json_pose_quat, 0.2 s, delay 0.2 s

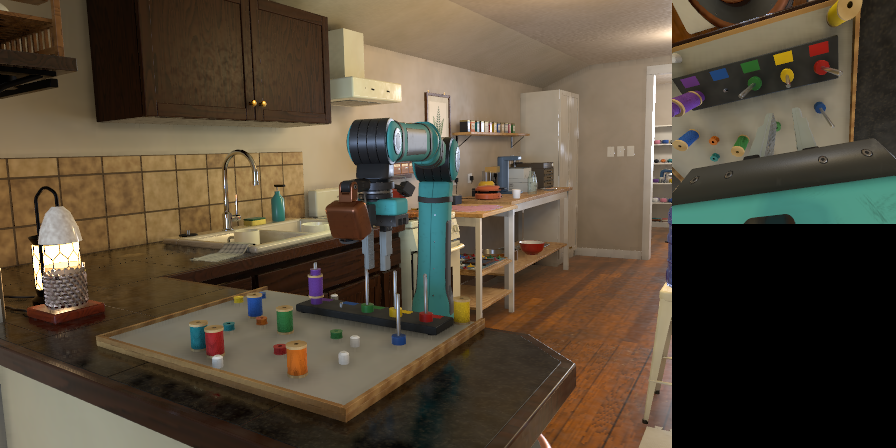R 427 318 139, 0 -1 -100, -39 92 -1, 24. Camera 1010 1173 337, -50 -86 -12, -86 51 -4
{"arm": {"position": [0.427, 0.318, 0.139], "rotation": [0.002, 0.199, -0.980, 0.003], "gripper": 0.024}}

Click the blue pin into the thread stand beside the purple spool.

{"arm": {"position": [0.446, 0.402, 0.122], "rotation": [0.000, 0.200, -0.980, 0.000]}}
